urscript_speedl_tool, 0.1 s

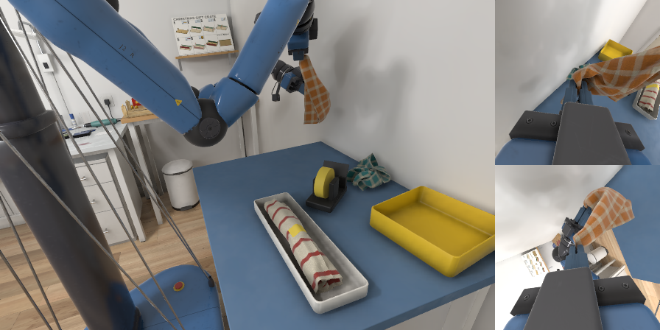R 140 31 765, 15 57 80, -10 82 -57, 2. L 218 170 860, 66 50 -56, -64 -1 -76, 9. Base. Camera 397, -4 42 91, 100 10 0

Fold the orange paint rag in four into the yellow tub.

speedl(in_tool([0.000, 0.000, 0.000, 0.00, 0.00, 0.00]), a=5) # right
rq_move(255) # right
speedl(in_tool([0.008, -0.003, 0.011, 0.00, 0.00, 0.00]), a=5) # left
rq_move(240) # left
set_base([0.000, 0.000, 0.00])
